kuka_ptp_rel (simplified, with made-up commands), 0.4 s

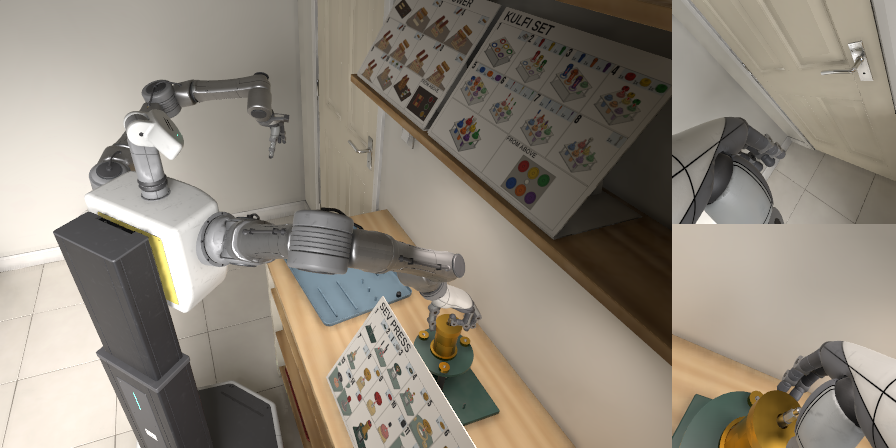R joints 50 139 -91 110 -99 29 -122, 270 -712 199, -1 0 -100, 55 -83 0, 69, tips 12 8 134, 26 93 136, 7 93 136, -11 43 71. L joints 97 47 -71 91 -112 93 -97, 662 82 318, 0 0 -100, -94 -35 0, 104, tips 9 10 133, 25 -112 135, 6 -113 135, -11 -113 131. Torso joints 753. Base. Camera -556 -848 1083, 70 40 -59, 49 -87 1

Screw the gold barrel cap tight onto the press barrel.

R: PTP_REL {A1 -0.30, A2 -0.29, A3 1.10, A4 0.49, A5 -2.12, A6 1.92, A7 4.26}
R: GRIP(57.0)
R: SET_thumb({thumb_x 1.2, thumb_y 5.5, thumb_z 0.0})
R: SET_index({index_x -0.1, index_y -6.9, index_z 0.0})
R: SET_middle({middle_x 0.2, middle_y -7.6, middle_z 0.1})
L: PTP_REL {A1 -0.02, A2 -0.03, A3 -0.01, A4 -0.08, A5 -0.01, A6 -0.03, A7 -0.04}
